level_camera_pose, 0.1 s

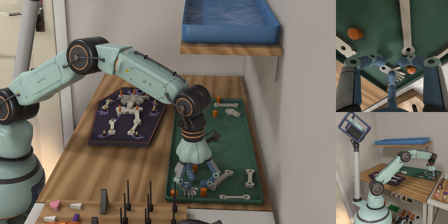R 78 733 1239, 5 100 5, 24 4 -97, 31, tips 0 -23 132, 20 11 132, -20 11 132. Base. Camera 745, 0 38 92, 100 -1 0
R519683560505600505524504403031t500500500i500500500m500500500 B500500500

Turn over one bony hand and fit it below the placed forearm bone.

R519681560504600504522503403032m499501501
